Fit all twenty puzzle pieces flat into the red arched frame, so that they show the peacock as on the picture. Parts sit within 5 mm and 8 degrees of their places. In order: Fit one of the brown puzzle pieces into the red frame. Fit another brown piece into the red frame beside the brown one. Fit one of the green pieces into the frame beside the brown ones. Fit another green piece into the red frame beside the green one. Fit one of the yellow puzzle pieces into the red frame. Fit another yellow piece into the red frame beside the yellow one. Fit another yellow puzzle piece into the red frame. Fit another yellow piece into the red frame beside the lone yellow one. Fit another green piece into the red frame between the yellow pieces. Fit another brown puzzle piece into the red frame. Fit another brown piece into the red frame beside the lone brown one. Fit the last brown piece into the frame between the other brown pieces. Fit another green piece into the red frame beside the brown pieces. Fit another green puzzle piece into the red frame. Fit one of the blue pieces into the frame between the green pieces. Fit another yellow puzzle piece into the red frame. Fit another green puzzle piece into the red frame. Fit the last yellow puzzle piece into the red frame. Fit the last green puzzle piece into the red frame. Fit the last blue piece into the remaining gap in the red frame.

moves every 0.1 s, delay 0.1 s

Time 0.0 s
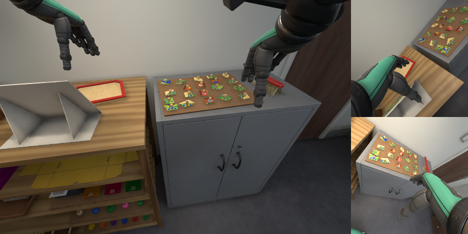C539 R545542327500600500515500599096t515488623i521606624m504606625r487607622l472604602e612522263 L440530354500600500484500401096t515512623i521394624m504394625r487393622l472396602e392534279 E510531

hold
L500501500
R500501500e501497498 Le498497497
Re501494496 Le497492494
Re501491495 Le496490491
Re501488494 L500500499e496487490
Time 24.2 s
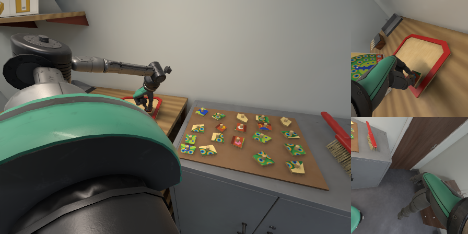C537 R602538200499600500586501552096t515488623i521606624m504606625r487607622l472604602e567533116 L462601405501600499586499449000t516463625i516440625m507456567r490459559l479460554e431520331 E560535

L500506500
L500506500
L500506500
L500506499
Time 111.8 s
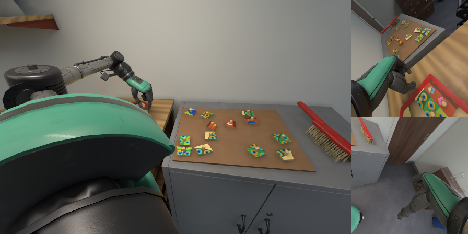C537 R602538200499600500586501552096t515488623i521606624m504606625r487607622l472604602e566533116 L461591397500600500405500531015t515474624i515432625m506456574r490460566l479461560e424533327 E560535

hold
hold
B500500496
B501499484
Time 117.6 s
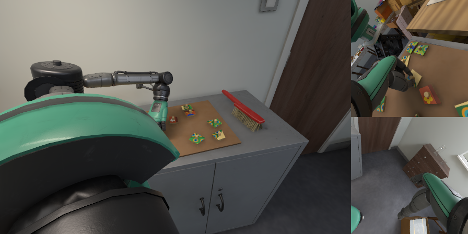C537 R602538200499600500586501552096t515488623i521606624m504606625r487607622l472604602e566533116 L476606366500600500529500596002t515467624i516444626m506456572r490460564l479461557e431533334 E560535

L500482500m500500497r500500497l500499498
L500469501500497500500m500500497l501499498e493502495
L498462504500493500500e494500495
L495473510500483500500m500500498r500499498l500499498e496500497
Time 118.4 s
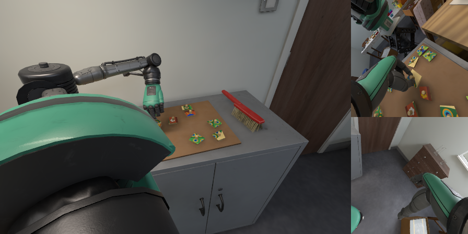C537 R602538200499600500586501552096t515488623i521606624m504606625r487607622l472604602e566533115 L473592373500600500487500599002t515466624i516444626m506456567r491459559l479459553e427533331 E560535

L490499518500468500500
L490499518501469500500
L491500519501469500500
L491500519501468500500
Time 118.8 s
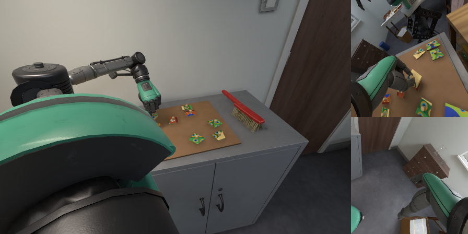C537 R602538200499600500586501552096t515488623i521606624m504606625r487607622l472604602e566533116 L468592382500600500442500582002t515466624i516444626m506456567r491459559l479459553e425533329 E560535

L490500518501468500500
L490499518501469499500
L491499518501469499500
L491499518500469500500
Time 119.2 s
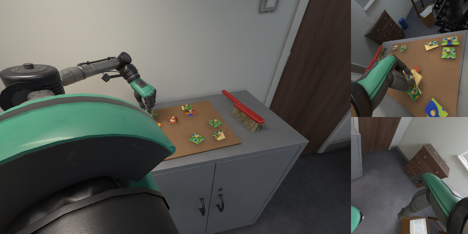C537 R602538200499600500586501552096t515488623i521606624m504606625r487607622l472604602e566533115 L464592390500600500411500545002t515466624i516444626m506456567r491459559l479459553e422532325 E560535

L491500519500468500500
L491500519501468500500
L491499518501470500500
L493499515501474500500
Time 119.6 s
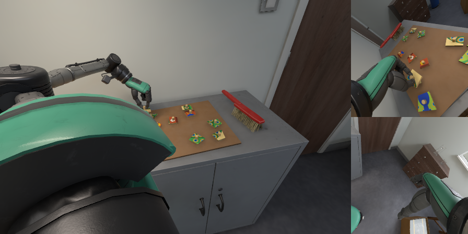C537 R602538200499600500586501552096t515488623i521606624m504606625r487607622l472604602e566533115 L460592398500600499400500499002t515466624i516444626m506456567r491459559l479459553e418531321 E560535

L494500511501479500500
L496500508501485500500
L497500506501490500500
L499500503500495500500
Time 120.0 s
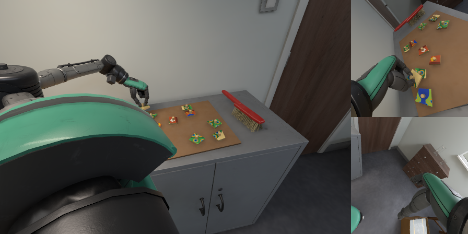C537 R602538200499600500586501552096t515488623i521606624m504606625r487607622l472604602e566533116 L458592403500600500404500470002t515466624i516444626m506456567r491459559l479459553e416529318 E560535

L499500501500498500500
hold
L500499500
hold
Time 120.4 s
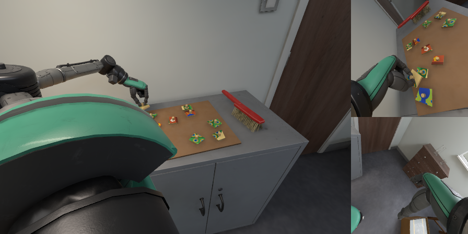C537 R602538200499600500586501552096t515488623i521606624m504606625r487607622l472604602e566533116 L458592404500600500406500467002t515466624i516444626m506456567r491459559l479459553e416529318 E560535

hold
hold
B502499507
B507498520
B512496534
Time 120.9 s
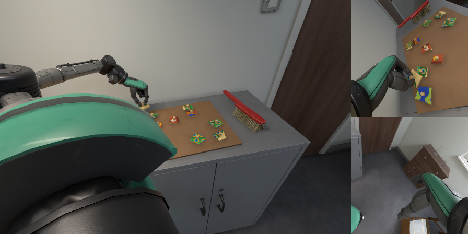C537 R603538200499600500586501552096t515488623i521606624m504606625r487607622l472604602e567533116 L458592404500600500405500467002t515466624i516444626m506456567r491459559l479459553e417529318 E560535

B516495547
B519494558
L501500500 B522493566
B523493571
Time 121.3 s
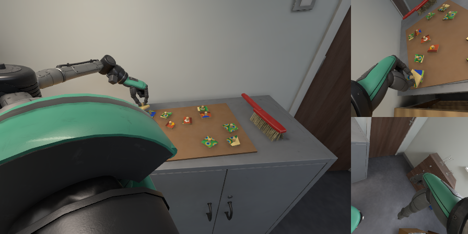C537 R602538200499600500586501552096t515488623i521606624m504606625r487607622l472604602e566533116 L458592403500600500405500467002t515466624i516444626m506456567r491459559l479459553e416529318 E560535

B524493573
B524493572
B523493567
B520494560
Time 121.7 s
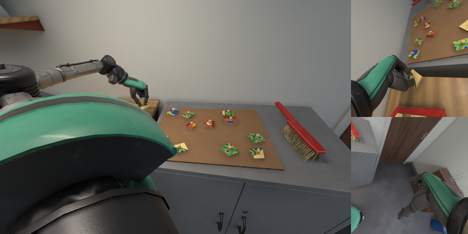C537 R602539200499600500586501552096t515488623i521606624m504606625r487607622l472604602e566533116 L457592403500600500405500467002t515466624i516444626m506456567r491459559l479459553e416529318 E560535

B517495551
B513496539
B508497524
B503499510
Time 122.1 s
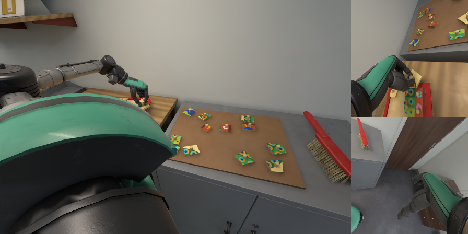C537 R602539200499600500586501552096t515488623i521606624m504606625r487607622l472604602e566533115 L457592403500600500405500467002t515466624i516444626m506456567r491459559l479459553e416529318 E560535

hold
hold
hold
hold
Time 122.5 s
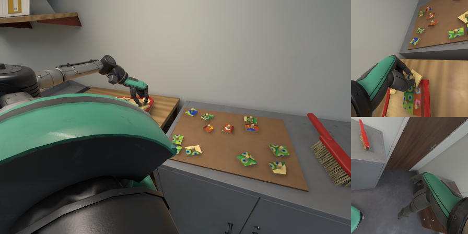C537 R602538200499600500586501552096t515488623i521606624m504606625r487607622l472604602e567533116 L458592403500600500405500467002t515466624i516444626m506456567r491459559l479459553e416529318 E560535

hold
L502499505500495500500
L503498510500488500500
L504498516500479500500
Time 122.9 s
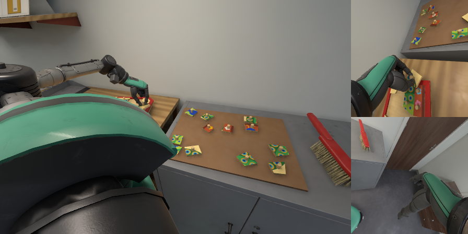C537 R602538200499600500586501552096t515488623i521606624m504606625r487607622l472604602e566533116 L458592406500600500409500459002t515466624i516444626m506456567r491459559l479459553e417529318 E560535

L505499522500473500500
L504499524500470501500
L503499524501469501500
L502499522501469500500
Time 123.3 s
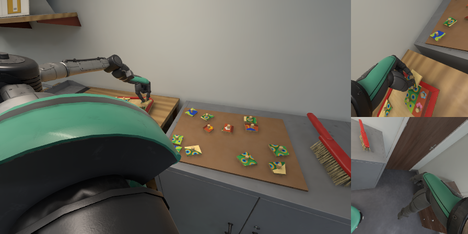C537 R602538200499600500586501552096t515488623i521606624m504606625r487607622l472604602e566533115 L460591415500600499434499425002t515466624i516444626m506456567r491459559l479459553e419523321 E560535

L500499521501469500500
L498498521501469500500
L496498521501470500500
L494499520501470500500
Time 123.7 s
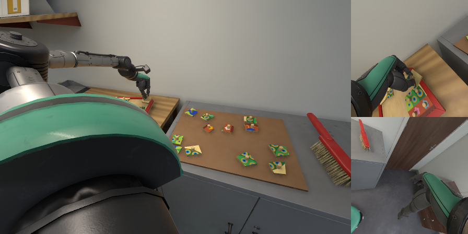C537 R602538200499600500586501552096t515488623i521606624m504606625r487607622l472604602e566533116 L459591424500600499475499403002t515466624i516444626m506456567r491459559l479459553e426515325 E560535

L492499519501469501500
L491499518501469501500
L488499517501469500500
L486499516501469500500
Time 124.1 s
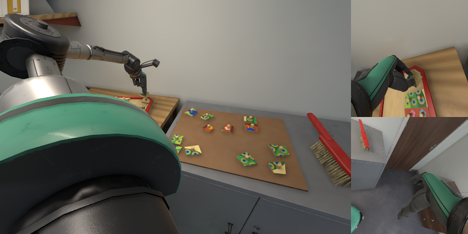C537 R602538200499600500586501552096t515488623i521606624m504606625r487607622l472604602e566533116 L454591432501600500520499402002t515466624i516444626m506456567r491459559l479459553e434514331 E560535

L484499515501469501500
L482500514500469501500
L481500514500469500500
L481502512501472500500
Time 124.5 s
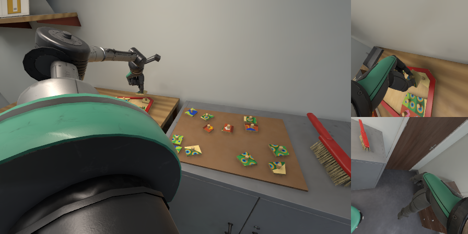C537 R602538200499600500586501552096t515488623i521606624m504606625r487607622l472604602e566533116 L447591438501600500562499422002t515466624i516444626m506456567r491459559l479459553e440522338 E560535

L480504510501474501500
L483510506500481501500
L490517501499490500500
L498515500
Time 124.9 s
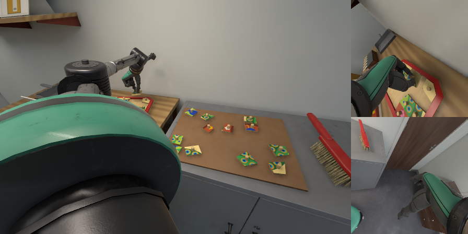C537 R602538200499600500586501552096t515488623i521606624m504606625r487607622l472604602e566533115 L440596441501600500582499442002t515466624i516444626m506456567r491459559l479459553e445539342 E560535

L501510500
L501506500
L500503500
hold
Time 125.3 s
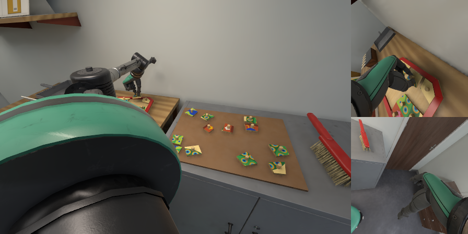C537 R602538200499600500586501552096t515488623i521606624m504606625r487607622l472604602e566533116 L440599441500600500582500442002t515466624i516444626m506456567r491459559l479459553e446541342 E560535

L500501500
hold
hold
hold
L499504499501500501500
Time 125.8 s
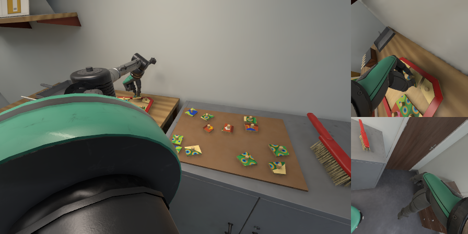C537 R602538200499600500586501552096t515488623i521606624m504606625r487607622l472604602e566533116 L440599441500600500582500442002t515466624i516444626m506456567r491459559l479459553e446541342 E560535

L498508498502499501500t502494498m500500499r499499500
L498508499
L499506500501500500500
L500505500
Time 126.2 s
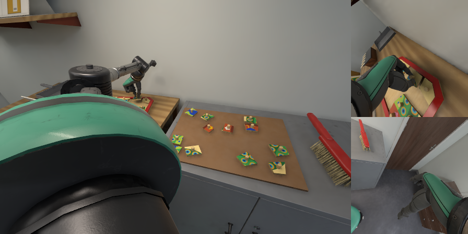C537 R602538200499600500586501552096t515488623i521606624m504606625r487607622l472604602e566533116 L439602441499600502582502443002t516466624i516444626m506456566r490458559l479459553e445540342 E560535

L500505500
L500506500
L501506500
L502505501
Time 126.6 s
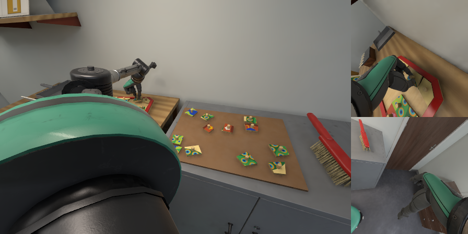C537 R602538200499600500586501552096t515488623i521606624m504606625r487607622l472604602e566533116 L439605441499600502582502443002t516466624i516444626m506456566r490458559l478459553e445541342 E560535

L502503502
L501502502500499500500
L501502501
L501502500
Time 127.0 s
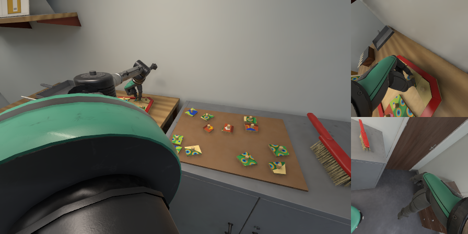C537 R602538200499600500586501552096t515488623i521606624m504606625r487607622l472604602e566533116 L440606441499600502583502444002t516466624i516444626m506456566r490458559l478459553e447545342 E560535

hold
L500501500
hold
hold
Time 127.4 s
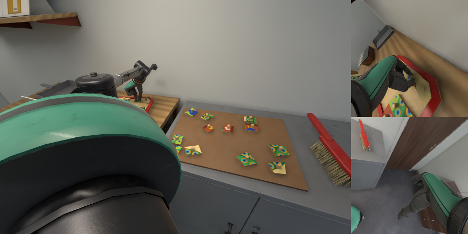C537 R602538200499600500586501552096t515488623i521606624m504606625r487607622l472604602e566533116 L440607441499600502583502444002t516466624i516444626m506456566r490458559l478459553e447545342 E560535

L500500500t501495499i501505499
L500499500t500498500i500502500
Lt500501500i500499500
L501499500t500501500
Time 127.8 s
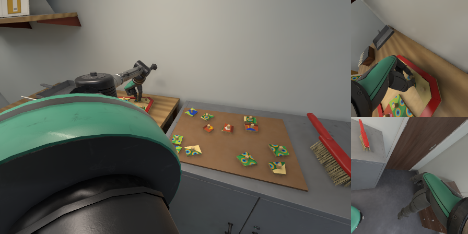C537 R602538200499600500586501552096t515488623i521606624m504606625r487607622l472604602e566533116 L440607441499600502583502444003t515467624i516443626m506456566r490458559l478459553e446545342 E560535

L501496500t500502499i500498499
L500490500t501503500i500498500
L496478497t500506500i499493500m500500501r500500501l500500501
Re500501500 L492470493499499500500t500511501i499487500m500501503r500501503l500502503e490462496
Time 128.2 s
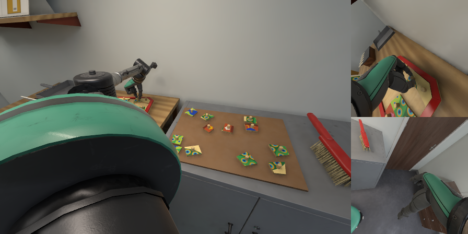C537 R602538200499600500586501552096t515488623i521606624m504606625r487607622l472604602e566533115 L439602441499600502583502444008t516470624i516440626m506456566r490458559l478459553e445540342 E560535

L483475484499497500500t499508500m500501504r500501505e489451493
L472487474498494499500t500504500m500501504r500501505l501501503e489448488
L463495467498492499500m500501503r500501503l501501502e488454484
L463498464498491499500m500500502r500500502l501500502
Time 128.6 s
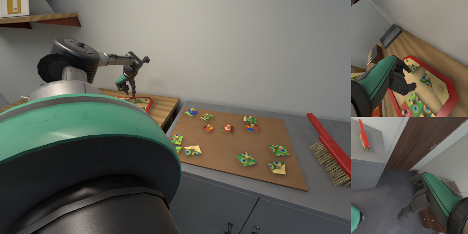C537 R602539200499600500586501552096t515488623i521606624m504606625r487607622l472604602e566533116 L429595431499600501587501450020t515478624i515428626m506457571r490460565l479461557e440519337 E560535

L468499460499489499500m500500502l500500502
L475500457499486500500
L492500457499484500500m500499502
L513499459499482500500
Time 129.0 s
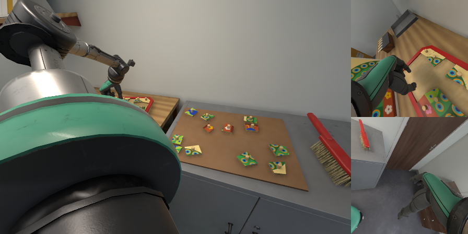C537 R602538200499600500586501552096t515488623i521606624m504606625r487607622l472604602e567533116 L419595413500600501595500468020t515478624i515428626m506457573r490460566l478461559e436505329 E560535

L532500469499483500500
L545500481499486500500
L551500491499489500500
L553501496499491500500
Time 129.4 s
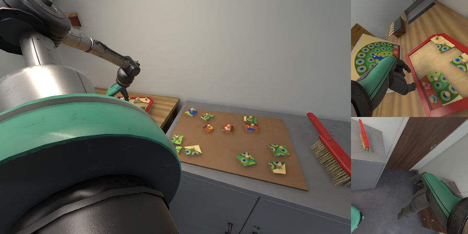C537 R602538200499600500586501552096t515488623i521606624m504606625r487607622l472604602e566533116 L435595403500600501600500490021t515478624i515428626m506456574r490460566l478461559e439503329 E560535

L547501499499493500500e512511514
L537500501500495500500
L527500501500496499500
L519500500
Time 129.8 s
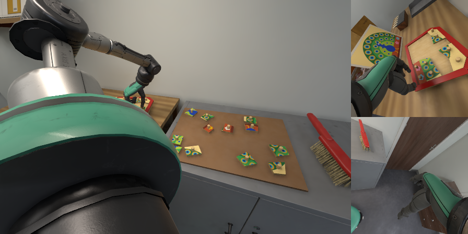C537 R602539200499600500586501552096t515488623i521606624m504606625r487607622l472604602e566534116 L452595403500600500600500500021t515478624i515428626m506456574r490460566l478461559e443507334 E560535

L511499501500499500500
L504500500
hold
hold
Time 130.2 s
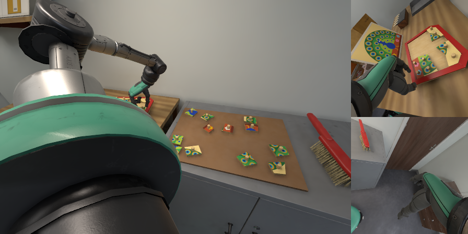C537 R602539200499600500586501552096t515488623i521606624m504606625r487607622l472604602e566534116 L455595403500600500600500501021t515478624i515428626m506456574r490460566l478461559e444509335 E560535

hold
B503496493
B509487477
L503499499500500500500 B515477460
B519471447
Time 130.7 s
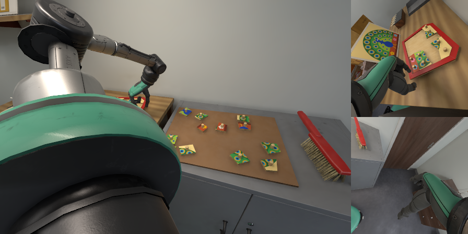C537 R603538200500600499586500552096t515488623i521606624m504606625r487607622l472604602e568533115 L455596402501600500600499501021t515478624i515428626m506456574r490460566l478461559e446509334 E560535

B521467442
B520468443
B517474452
B512483467
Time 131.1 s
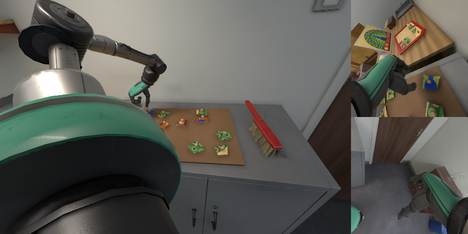C537 R602539200499600500586501551096t515488623i521606624m504606625r487607622l472604602e565534116 L454595403499600500600501501021t515478624i515428626m506456574r490460566l478461559e442509336 E560535

L495502502 B505492484
B503497486
B506496473
B510494457
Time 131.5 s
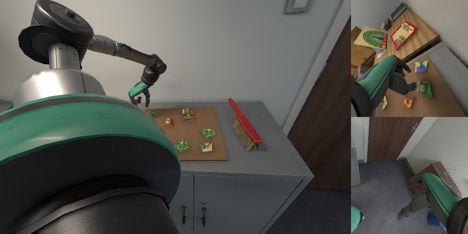C537 R603538200500600500586500552096t515488623i521606624m504606625r487607622l472604602e568534115 L455596403500600500600500501021t515478624i515428626m506456574r490460566l478461559e446509335 E560535

B512492446
B513492441
B512492444
B510494454
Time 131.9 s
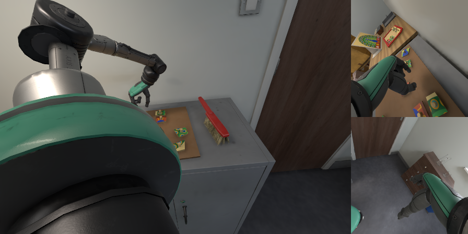C537 R602539200499600500586501552096t515488623i521606624m504606625r487607622l472604602e565534116 L454595403500600500600500501021t515478624i515428626m506456574r490460566l478461559e443509335 E560535

B506496470
hold
hold
hold
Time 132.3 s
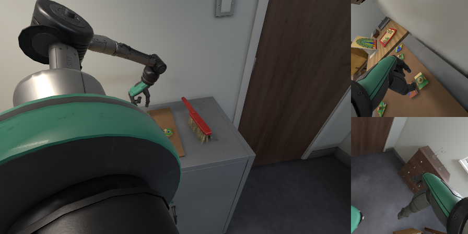C537 R602539200499600500586501552096t515488623i521606624m504606625r487607622l472604602e566534116 L455595403500600500600500501021t515478624i515428626m506456574r490460566l478461559e444509336 E560535

hold
hold
hold
hold
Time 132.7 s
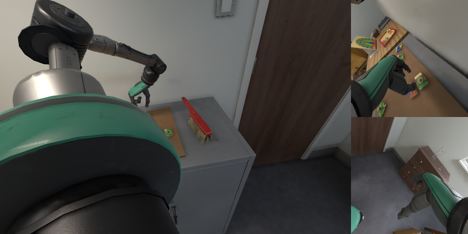C537 R602539200499600500586501552096t515488623i521606624m504606625r487607622l472604602e566534116 L455595403500600500600500501021t515478624i515428626m506456574r490460566l478461559e444509335 E560535

hold
hold
hold
hold
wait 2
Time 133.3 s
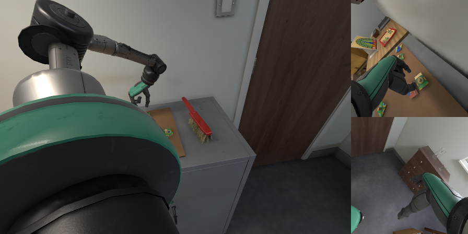C537 R602539200499600500586501552096t515488623i521606624m504606625r487607622l472604602e566534116 L455595403500600500600500501021t515478624i515428626m506456574r490460566l478461559e444509335 E560535

L501508502t500497500i500504500
L502517503t500496500i500506500
L502522503t500496500
L501522502t500496500i500506500
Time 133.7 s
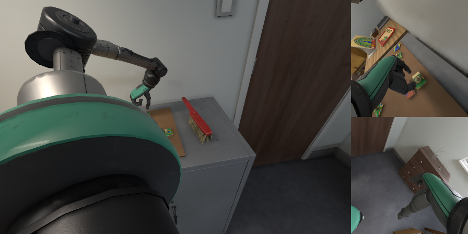C537 R602539200499600500586501552096t515488623i521606624m504606625r487607622l472604602e566534116 L455601404500600500600500501015t515474624i515433626m506456574r490460566l478461559e444513338 E560535

L500519500t500497500i500506500
L500514499t500497500i501506500
L500507500t500497500i501506500
Lt500496500i501506500
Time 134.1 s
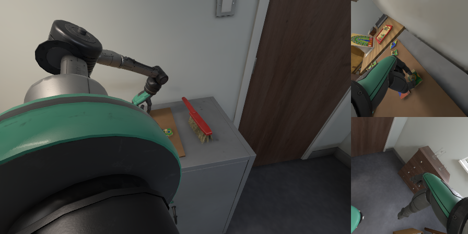C537 R602539200499600500586501552096t515488623i521606624m504606625r487607622l472604602e566534116 L455607404500600500600500501008t515471624i516440626m506456574r490460566l478461559e445517339 E560535

L500501500i500506500
Lt499496500i500506499
Lt500496500i500502499
Lt500497499i501505498
Lt500495498i501507497m500500497r500500497l501499498
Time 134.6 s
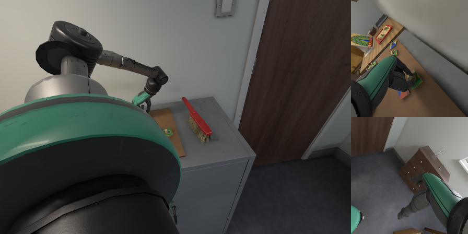C537 R602539200499600500586501552096t515488623i521606624m504606625r487607622l472604602e566534116 L455607404500600500600500501003t515467625i516444626m506456574r490460566l478461559e445517339 E560535

Li501508498
L500499500m500500497r500500497l501500497
L500493500t501494499m500500497r500500497l500500498
L500484500
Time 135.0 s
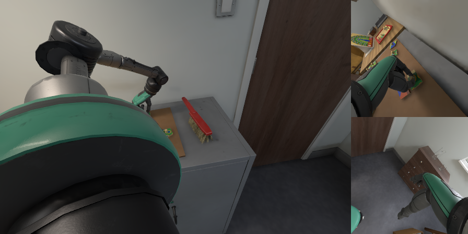C537 R602539200499600500586501552096t515488623i521606624m504606625r487607622l472604602e566534115 L455606404500600500600500501003t515468624i516445626m506456570r490460562l479461556e444517339 E560535

L499473500m500500497r500499497l500499498
L496467500500502500500
L485470502500510500500
L471479504500518500500
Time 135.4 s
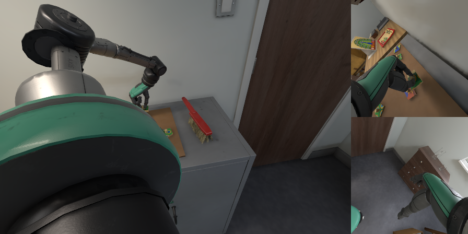C537 R602539200499600500586501552096t515488623i521606624m504606625r487607622l472604602e566534116 L452594404500600500600500494003t515468624i516445626m506456567r490459560l479460554e443508334 E560535

L461490505499523500500
L456497506499525500500
L455499507500527500500
L457499507500526500500e487488481
